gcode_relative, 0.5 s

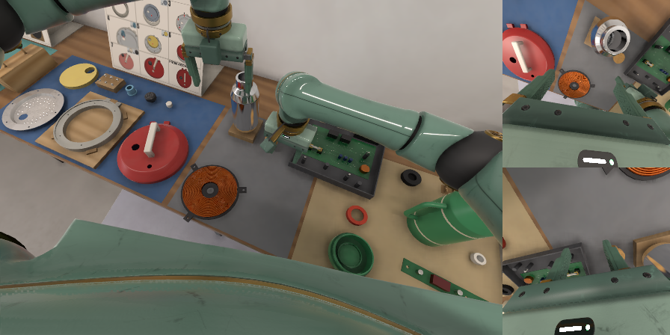R 441 -20 89, 0 -1 -100, 29 96 -1, 60. L 498 151 251, 0 0 -100, 0 -100 0, 110. Base. Camera 119 12 586, 46 9 -88, 18 -98 0

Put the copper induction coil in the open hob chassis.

T1 G91 G1 X-75.5 Y88.2 Z-1.6 A0.0 B0.0 C-1.2 S70.7
T2 G91 G1 X1.1 Y0.7 Z0.7
